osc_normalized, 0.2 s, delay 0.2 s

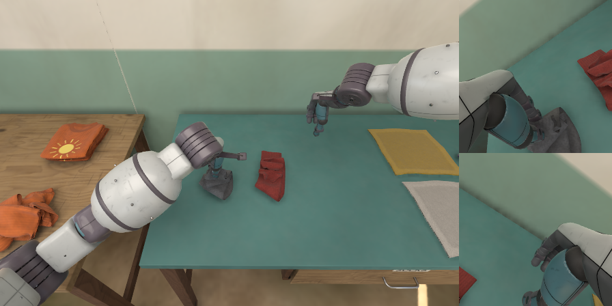R 830 -306 948, 0 0 -100, 100 -1 0, 49, tips 21 23 153, 30 93 155, 5 93 154. L 673 46 886, 0 -1 -100, -100 0 0, 0, tips 21 -43 155, 31 -61 154, 6 -62 155. Base. Head 0 46. Camera 189 0 1459, 70 0 -72, 0 -100 0

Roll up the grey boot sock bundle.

[0.000, 0.000, 0.000, 0.000, 0.000, 0.000, 0.17, 0.000, 0.000, 0.000, 0.000, 0.000, 0.000, 0.000, 0.000, 0.000, -0.041, 0.001, -0.070, 0.000, 0.000, 0.000, 1.00, 0.000, 0.000, 0.000, 0.000, 0.000, 0.000, 0.000, 0.000, 0.000, 0.000, 0.000, 0.000, 0.000, 0.000]
